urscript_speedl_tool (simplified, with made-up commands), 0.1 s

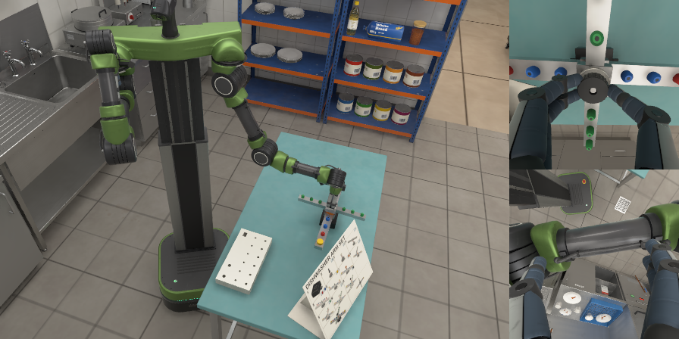R -468 793 1253, 0 100 0, 16 0 -99, 126, tips 0 -75 146, 12 74 147, -12 74 147. L 426 1456 1358, -1 100 0, 41 1 91, 31, tips 0 25 144, 12 -23 146, -12 -23 146. Base. Camera 2451, 2 68 74, 100 -3 0

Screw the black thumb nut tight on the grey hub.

right: speedl(in_tool([0.000, 0.000, 0.000, 0.00, 0.00, 0.00]), a=5)
right: rq_move(0)
right: set_thumb([0.000, 0.000, 0.000])
right: set_index([0.000, 0.000, 0.000])
right: set_middle([0.000, 0.000, 0.000])
left: speedl(in_tool([-0.008, -0.004, -0.002, 0.00, 0.00, 2.10]), a=5)
left: rq_move(224)
left: set_thumb([0.000, -0.013, -0.009])
left: set_index([0.000, 0.000, 0.000])
left: set_middle([0.000, 0.010, -0.009])
set_base([0.000, 0.000, 0.00])
